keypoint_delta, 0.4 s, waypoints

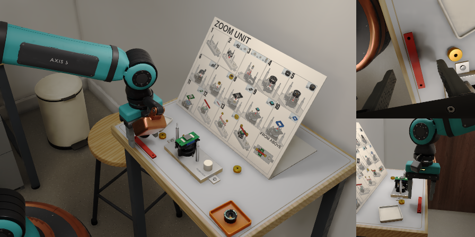R -104 774 897, 0 100 0, 81 0 59, 65. Camera 814, 0 62 79, 100 1 0

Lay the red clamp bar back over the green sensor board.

R500526501526499518474499480
